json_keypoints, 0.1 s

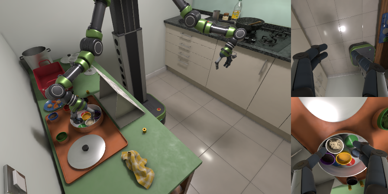R 420 -658 946, 0 0 -100, -44 -90 0, 65, tips 0 -42 145, 12 41 147, -12 41 147. L 629 358 976, 0 0 -100, -31 -95 0, 60, tips 0 39 145, 12 -38 147, -12 -38 147. Base. Camera 1124 -684 1627, -62 41 -67, 60 80 -6
{"right": {"points": [420.0, -658.2, 1065.8, 439.1, -619.5, 946.0, 401.5, -696.2, 945.7], "thumb": [0.0, -41.9, 145.4], "index": [11.5, 40.9, 146.9], "middle": [-11.5, 40.6, 146.7]}, "left": {"points": [629.4, 358.8, 1095.5, 617.2, 320.4, 975.7, 641.6, 396.1, 975.4], "thumb": [0.0, 38.5, 145.3], "index": [11.5, -38.4, 146.9], "middle": [-11.5, -37.8, 146.8]}, "base": [0.0, 0.0, 0.000]}

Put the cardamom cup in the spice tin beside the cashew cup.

{"right": {"points": [419.4, -674.5, 1072.4, 446.5, -639.5, 952.6, 393.0, -708.7, 952.2], "thumb": [0.0, -42.8, 145.4], "index": [11.5, 42.0, 146.8], "middle": [-11.5, 41.7, 146.7]}, "left": {"points": [629.6, 358.5, 1095.5, 617.4, 319.9, 975.7, 641.9, 396.1, 975.3], "thumb": [0.0, 38.6, 145.3], "middle": [-11.5, -38.2, 146.8]}, "base": [0.0, 0.1, 0.000]}
